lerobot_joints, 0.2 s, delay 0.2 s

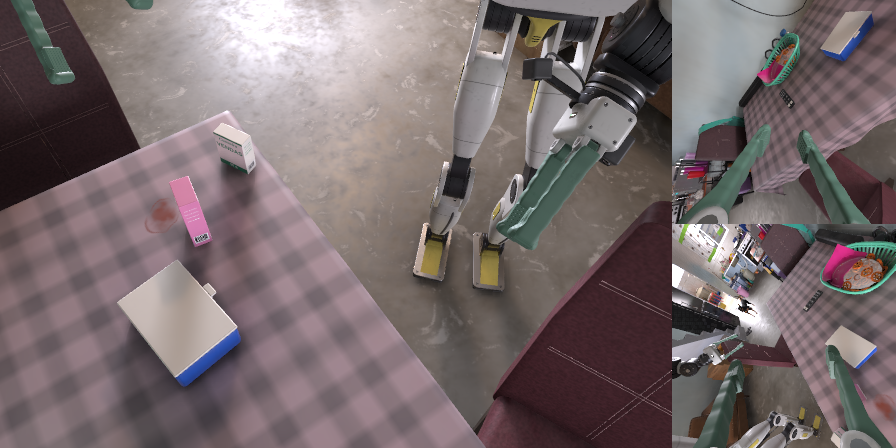R joints -10 116 5 69 -4 67 -51, 596 -597 485, 47 67 -58, 35 -74 -57, 124. L joints 133 -1 -126 99 -30 -33 88, 660 -93 344, 72 -40 -57, -64 -6 -77, 42. Torso joints 538. Camera 1040 -232 880, -54 -11 -84, -20 98 0
{"right_j1.pos": -10.3, "right_j2.pos": 116.0, "right_j3.pos": 5.5, "right_j4.pos": 69.5, "right_j5.pos": -4.2, "right_j6.pos": 67.3, "right_j7.pos": -51.1, "right_grip.pos": 100, "left_j1.pos": 132.8, "left_j2.pos": -0.7, "left_j3.pos": -126.3, "left_j4.pos": 98.9, "left_j5.pos": -30.2, "left_j6.pos": -32.8, "left_j7.pos": 88.0, "left_grip.pos": 34, "t1.pos": 538.4}

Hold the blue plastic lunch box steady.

{"right_j1.pos": -25.7, "right_j2.pos": 112.5, "right_j3.pos": 20.0, "right_j4.pos": 57.8, "right_j5.pos": 13.1, "right_j6.pos": 73.2, "right_j7.pos": -67.9, "right_grip.pos": 100, "left_j1.pos": 126.1, "left_j2.pos": 1.8, "left_j3.pos": -126.5, "left_j4.pos": 97.4, "left_j5.pos": -20.2, "left_j6.pos": -44.6, "left_j7.pos": 60.9, "left_grip.pos": 34, "t1.pos": 539.5}
